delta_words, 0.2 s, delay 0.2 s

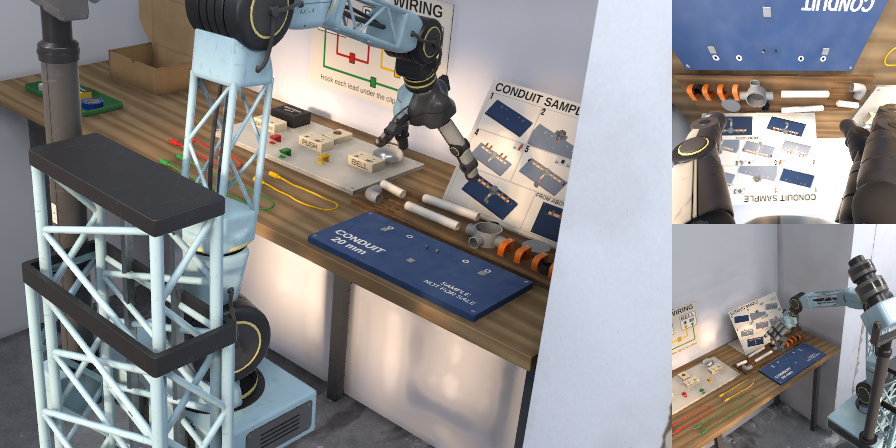R 231 687 1779, 26 91 32, -70 -4 71, 152, tips 0 -89 176, 30 119 162, 0 86 179, -30 119 162. Base. Camera 896, 2 43 90, 100 -5 0

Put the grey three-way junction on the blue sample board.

R right 17 down 15 away 3 tipaway 5 cw 17 tipleft 5 close 29t500514499i500506494m500483499r500506494 B500500500
